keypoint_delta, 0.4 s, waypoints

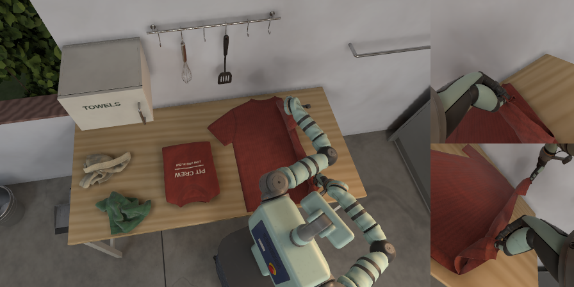R 517 1441 521, 0 100 -1, -16 1 99, 0, tips 14 37 103, 17 48 105, 3 44 104. L 421 1360 936, 30 95 5, 20 -1 -98, 0, tips 9 -43 100, 17 -44 104, 1 -50 106. Base. Camera 2335, 0 89 46, 100 0 0

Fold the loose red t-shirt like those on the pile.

R525500505500500500500500500t504530481i499476488m501493496 L525500505500500500500500500t509476485i499518490m502514493 B476505500
